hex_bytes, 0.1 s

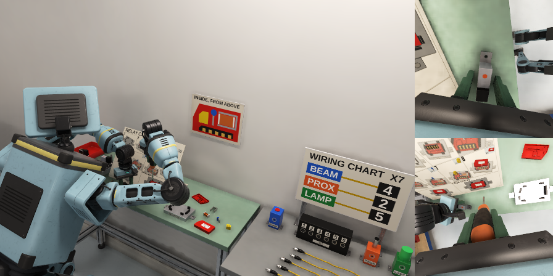R -215 729 1375, -5 94 33, 88 20 -44, 29. L -371 951 1474, 0 100 -1, -84 -1 -54, 40. Base. Camera 979, 3 40 92, 100 -6 0

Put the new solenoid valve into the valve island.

800800800800800800FFF7FF7FE804800800800FF1800800800
